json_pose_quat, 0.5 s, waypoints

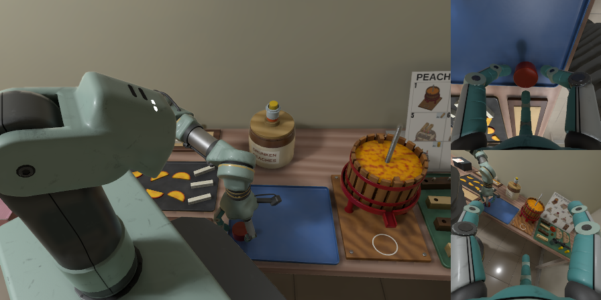R 341 -318 1214, 47 82 -33, 84 -52 -11, 142, tips 0 -82 147, 71 41 147, -71 41 147. L 335 200 820, -1 0 -100, -17 -99 0, 57, tips 0 37 146, 32 -18 147, -32 -19 147. Base. Camera 38 -217 1606, 39 60 -70, 79 -60 -7
{"right": {"position": [0.341, -0.318, 1.214], "rotation": [0.319, -0.727, -0.369, -0.484], "gripper": 0.142, "thumb": [0.000, -0.082, 0.147], "index": [0.071, 0.041, 0.147], "middle": [-0.071, 0.041, 0.147]}, "left": {"position": [0.335, 0.200, 0.820], "rotation": [0.001, 0.996, -0.086, -0.004], "gripper": 0.057, "thumb": [0.000, 0.037, 0.146], "index": [0.032, -0.018, 0.147], "middle": [-0.032, -0.019, 0.147]}, "base": [0.000, 0.000, 0.000]}

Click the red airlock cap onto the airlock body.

{"left": {"position": [0.335, 0.200, 0.812], "gripper": 0.056, "thumb": [0.000, 0.035, 0.146], "index": [0.030, -0.017, 0.146], "middle": [-0.030, -0.018, 0.147]}}
